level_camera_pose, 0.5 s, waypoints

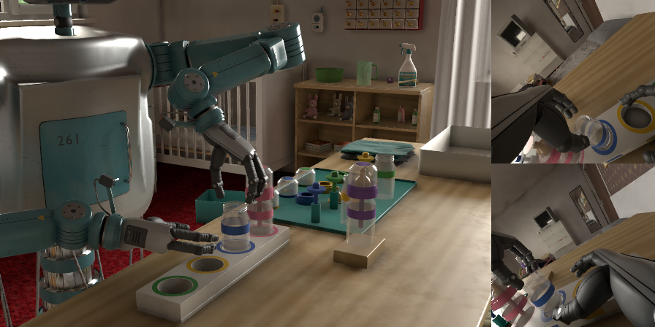R -95 405 1025, 75 26 61, 63 0 -77, 72, tips 15 3 124, 22 90 126, 5 90 125. L -23 347 1084, 0 100 0, -92 0 39, 47, tips 14 -15 125, 21 -77 126, 4 -76 125. Base. Camera 1291, 0 25 97, 100 1 0
R476601506575526561563500423072t500500500i500500500m500500500 L494587521500600500408500539047t500500500i500500500m500500500 B500500500

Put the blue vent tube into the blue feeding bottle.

R476601506575526561563500423073t500499500 L508571537500600500411500546050t501501500i500498500m500497500
